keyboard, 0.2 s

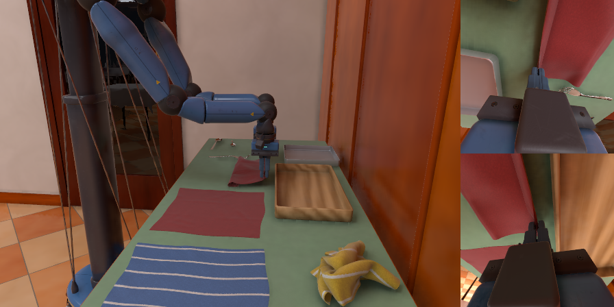R 120 422 1140, -1 100 0, 99 1 -13, 8. L 144 424 1382, 0 100 0, -99 0 13, 2. Base. Camera 468, 0 29 96, 100 1 0

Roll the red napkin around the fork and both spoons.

R> d1 f2 L> d1 f2
